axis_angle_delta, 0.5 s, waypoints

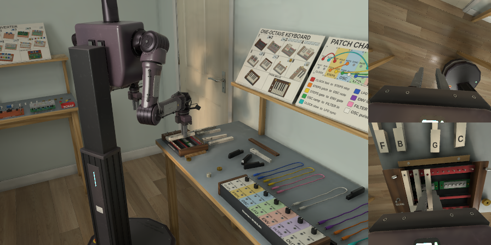R 336 -174 58, 0 0 -100, -50 -87 0, 12. L 533 358 57, 0 0 -100, -29 -96 0, 31. Base. Camera -1061 -1163 804, 76 54 -37, 56 -83 -4

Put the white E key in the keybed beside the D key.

right position: 0.0 0.0 -1.2; rotation: 0.15 -0.12 -0.98 0.9; gripper: 0.0
left position: 0.0 0.0 0.0
base: 0.0 -0.1 0.0
